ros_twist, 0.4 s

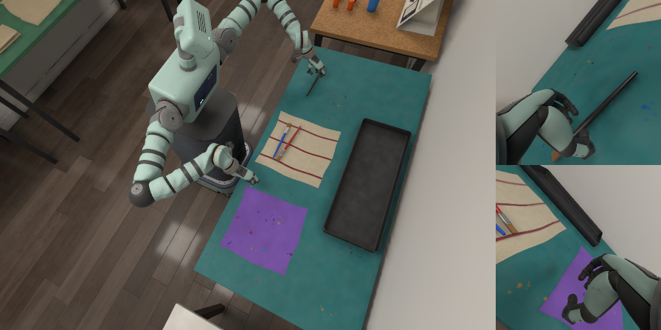R 461 -266 93, 0 0 -100, 100 0 0, 17, tips 14 19 91, 14 60 92, 5 37 63. L 498 405 26, 0 0 -100, -100 4 0, 17, tips 14 -19 91, 14 -60 91, 5 -36 62. Base. Camera 732 -574 1117, -27 33 -91, 89 45 -10

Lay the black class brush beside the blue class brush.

right_twist: {linear: {x: -0.001, y: -0.001, z: 0.000}, angular: {x: 0.00, y: 0.00, z: 0.00}}
right_gripper: {position: 0.017}
right_thumb: {thumb_x: 0.000, thumb_y: 0.000, thumb_z: 0.000}
right_index: {index_x: 0.000, index_y: 0.000, index_z: 0.000}
right_middle: {middle_x: 0.000, middle_y: 0.000, middle_z: 0.000}
left_twist: {linear: {x: 0.019, y: 0.016, z: -0.050}, angular: {x: 0.00, y: 0.00, z: 0.03}}
left_gripper: {position: 0.017}
left_thumb: {thumb_x: 0.000, thumb_y: 0.000, thumb_z: 0.000}
left_index: {index_x: 0.000, index_y: 0.000, index_z: 0.000}
left_middle: {middle_x: 0.000, middle_y: 0.000, middle_z: 0.000}
cmd_vel: {linear: {x: 0.000, y: 0.000}, angular: {z: 0.000}}
